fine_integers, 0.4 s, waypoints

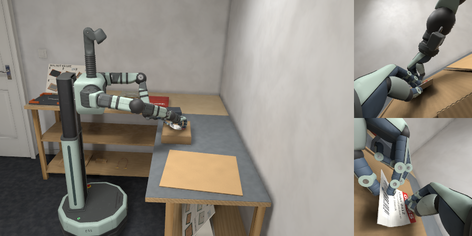R 662 -54 71, 27 24 -93, 64 68 36, 0, tips 12 40 102, 20 42 105, 3 41 105, -11 42 102. L 582 -39 88, 59 -51 -63, -73 2 -69, 5, tips 14 -30 104, 20 -45 106, 5 -49 104, -9 -36 47. Base. Camera 367 -1722 831, 14 91 -38, 99 -13 5
66184,-5386,7114,10957,27269,4970,0,1162,4019,10174,1964,4152,10539,305,4101,10495,-1078,4172,10205,58227,-3852,8841,-16761,21156,-12600,495,1388,-2957,10411,2000,-4538,10579,499,-4887,10438,-863,-3611,4679,0,0,0

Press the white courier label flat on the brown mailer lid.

66160,-5439,6879,10964,27311,4928,0,1113,3808,10230,1896,4100,10540,298,4089,10583,-1077,4243,10205,58264,-3865,8812,-16762,21164,-12593,2690,1248,-1610,10340,2008,-5627,10585,498,-5685,10522,-859,-3342,5474,-7,0,0
